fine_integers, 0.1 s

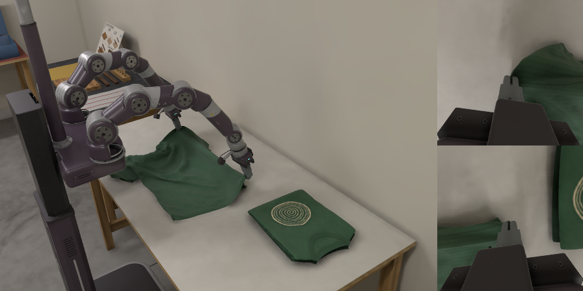R 593 -320 104, 28 -3 -96, 2 -100 4, 3. L 568 268 100, 27 2 -96, -2 -100 -3, 2. Base. Camera -288 -1581 1137, 44 75 -50, 84 -54 -6
59261,-32037,10422,30736,446,4352,286,56764,26847,9965,-30895,410,-4207,231,0,0,0

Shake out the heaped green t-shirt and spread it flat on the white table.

57586,-31847,14009,30787,41,4032,211,55841,26927,13566,-30880,151,-3881,0,1,-8,0
